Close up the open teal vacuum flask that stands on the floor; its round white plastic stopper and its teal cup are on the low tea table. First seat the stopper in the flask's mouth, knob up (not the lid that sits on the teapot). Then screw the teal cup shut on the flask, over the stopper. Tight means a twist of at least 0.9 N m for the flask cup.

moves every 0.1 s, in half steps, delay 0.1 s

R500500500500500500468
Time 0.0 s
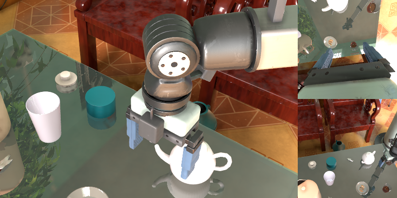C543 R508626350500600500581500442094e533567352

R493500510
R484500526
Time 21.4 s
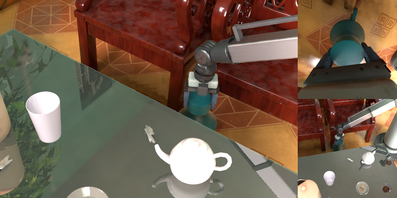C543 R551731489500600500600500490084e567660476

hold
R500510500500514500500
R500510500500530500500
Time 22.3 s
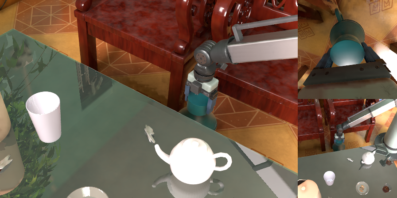C543 R551731490500600500566500425084e567660476

R501510499500602500500
R501510499500602500500
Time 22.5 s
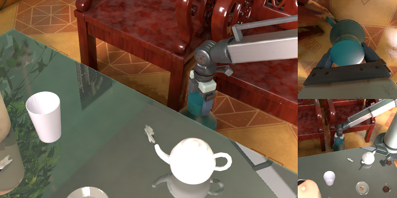C543 R551731490500600500532500405084e567660476

R501512499500604500500
R501512499500604500500
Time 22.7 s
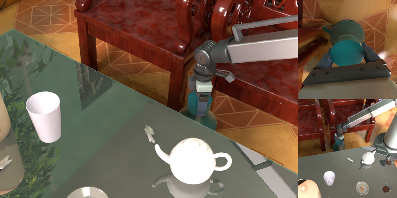C543 R551731490500600500495500400084e567661476

R501514499500604500500
R501514499500604500500
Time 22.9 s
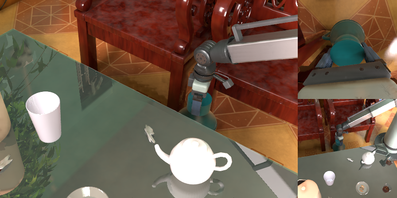C543 R551731490500600500458500409084e567661476

R501516499500606500500
R500518497500606500500
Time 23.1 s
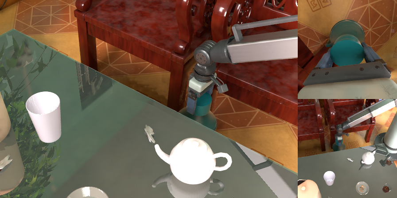C543 R551731490500600500426500433084e567661476

R500520497500604500500
R500520497500604500500
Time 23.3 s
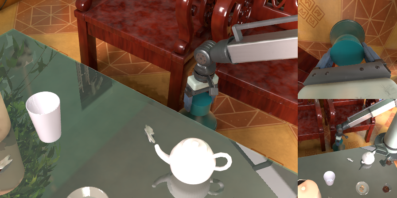C543 R551731490500600500406500465084e567661476

R500522497500606500500
R500524497500606500500
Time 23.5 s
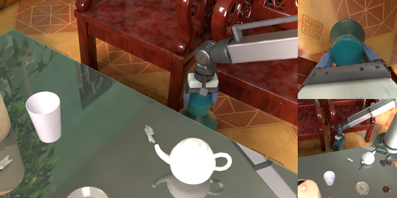C543 R551731490500600500400500504084e567661476

R500526497500602500500
R500526497500604500500
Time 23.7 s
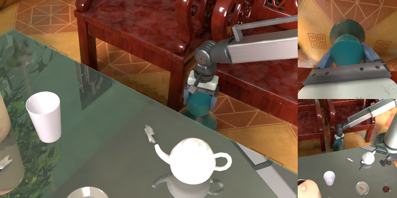C543 R551731490500600500409500542084e567661476

R500526497500606500500
R500526497500606500500
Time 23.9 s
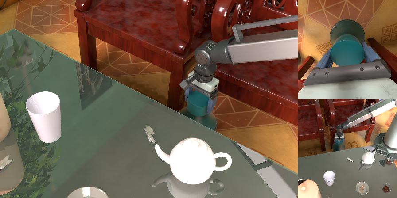C543 R551732490500600500432500573084e567661476

R499526499500602500500
R499526499500602500500
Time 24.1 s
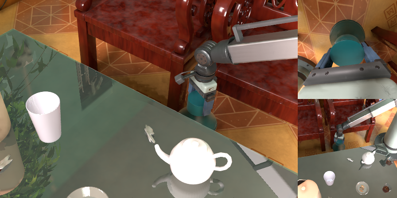C543 R551732490500600500464500593084e567661476

R499526499500586500500
R499526499500572500500
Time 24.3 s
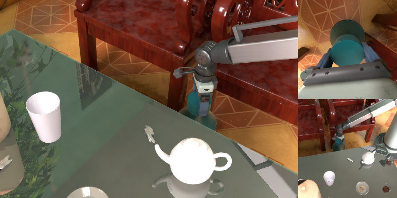C543 R551732490499600500497500600084e567661476

R500526500499544499500
hold
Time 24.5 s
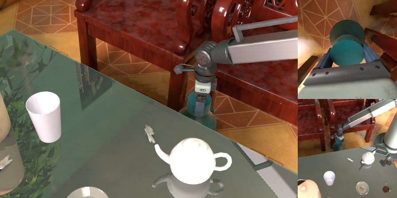C543 R551732489499600500517500599084e568661476

hold
R501520499499506499500
R501514499499502499510
R501508499499502499505
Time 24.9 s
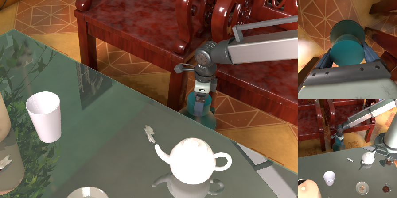C543 R551732490499600500518500598084e567661476

R501502499499502499510
R501500499
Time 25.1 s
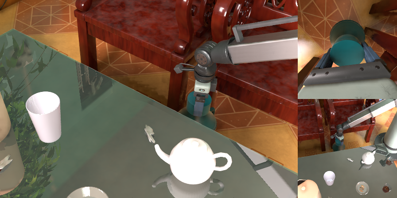C543 R551732490499600500518500598084e568661476

hold
hold
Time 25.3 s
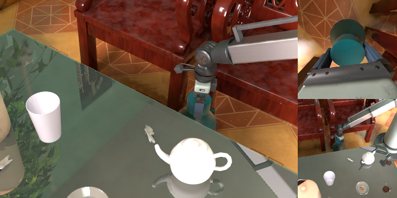C543 R551732489500600500519500598092e568661476

R500496500
R500482500
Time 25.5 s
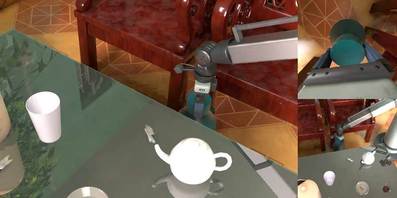C543 R551732489500600500519500598094e567661476

R500464500
R500436500
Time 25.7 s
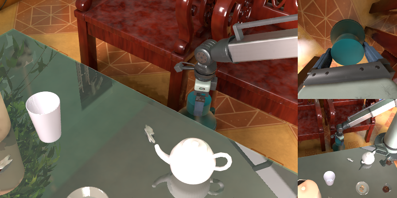C543 R551729489500600500519500598094e567660476

R500416500
R500406500
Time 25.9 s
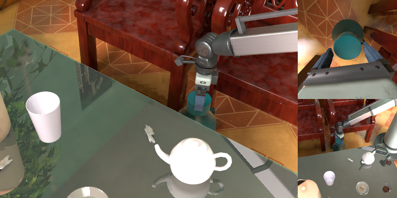C543 R551721489500600500519500598094e568654476

R500408500
R500420500
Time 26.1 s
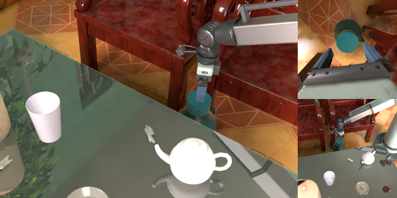C543 R551711489500600500519500598094e568644476

R500442500
R500466500
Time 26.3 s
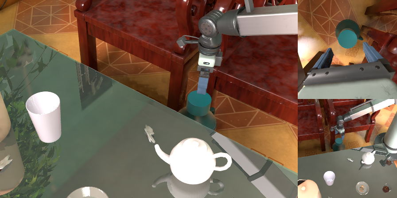C543 R551703489500600500519500598094e568636475

R500486500
R500494500
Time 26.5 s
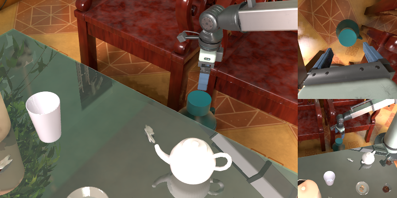C543 R551700489500600500519500598094e569632475

hold
hold
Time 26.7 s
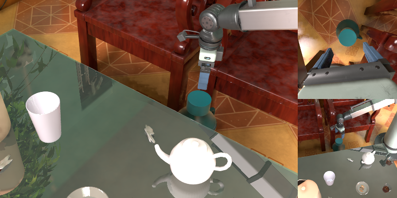C543 R551699489500600500519500598094e569631475

hold
hold
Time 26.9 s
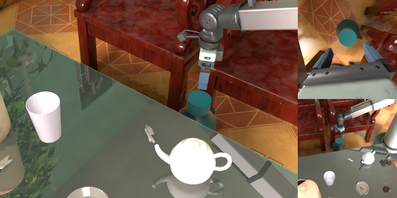C543 R551699489500600500519500598094e569631475

hold
hold
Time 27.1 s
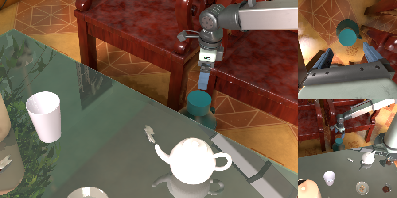C543 R551699489500600500519500598094e569631475

hold
hold
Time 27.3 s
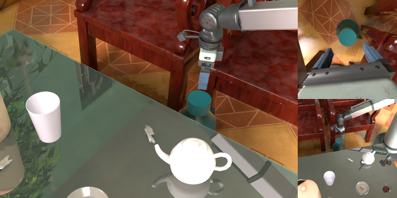C543 R551699489500600500519500598094e569631475

done
